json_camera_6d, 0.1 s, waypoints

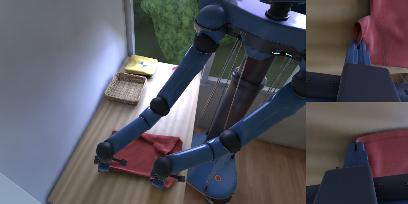R -246 326 1039, -21 55 81, -1 -83 56, 2. L 34 384 981, -2 59 81, 40 -74 55, 3. Base. Camera 1036, 3 -66 -75
{"right": {"position": [-0.246, 0.326, 1.039], "rotation": [-0.978, -0.104, -0.182, -0.014, -0.832, 0.555], "gripper": 0.002}, "left": {"position": [0.034, 0.384, 0.981], "rotation": [-0.917, -0.335, 0.218, 0.399, -0.736, 0.547], "gripper": 0.003}, "base": [0.000, 0.000, 0.000]}

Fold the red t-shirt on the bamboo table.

{"right": {"position": [-0.244, 0.304, 1.034], "rotation": [-0.977, -0.126, -0.174, 0.000, -0.812, 0.584], "gripper": 0.000}, "left": {"position": [0.038, 0.343, 0.974], "rotation": [-0.946, -0.292, 0.138, 0.317, -0.753, 0.577], "gripper": 0.005}, "base": [0.000, 0.000, 0.001]}
